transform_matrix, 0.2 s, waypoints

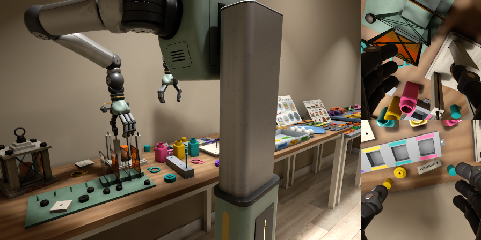R 504 -197 328, 0 0 -100, 27 96 0, 84, tips 0 -51 145, 23 49 147, 0 51 147, -23 49 147. L 428 149 208, -9 -3 -100, 96 25 -10, 68, tips 0 49 146, 23 -36 147, 0 -37 147, -23 -37 147. Base. Camera -416 543 426, 74 -65 -18, -66 -75 -2
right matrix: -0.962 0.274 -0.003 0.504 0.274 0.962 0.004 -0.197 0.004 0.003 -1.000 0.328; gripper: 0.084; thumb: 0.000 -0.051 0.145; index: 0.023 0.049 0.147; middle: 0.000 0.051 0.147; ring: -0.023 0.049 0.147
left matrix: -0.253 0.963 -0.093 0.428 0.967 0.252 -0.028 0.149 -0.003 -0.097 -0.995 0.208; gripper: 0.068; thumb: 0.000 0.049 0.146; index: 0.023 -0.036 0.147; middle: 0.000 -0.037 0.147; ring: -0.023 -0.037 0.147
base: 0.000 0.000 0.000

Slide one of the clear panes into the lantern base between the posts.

right matrix: -0.962 0.274 -0.003 0.505 0.274 0.962 0.003 -0.196 0.003 0.002 -1.000 0.328; thumb: 0.000 -0.052 0.145
left matrix: -0.620 0.780 -0.088 0.411 0.785 0.616 -0.068 0.177 0.001 -0.111 -0.994 0.205; gripper: 0.049; thumb: 0.000 0.039 0.146; index: 0.023 -0.024 0.147; middle: 0.000 -0.025 0.147; ring: -0.023 -0.025 0.147
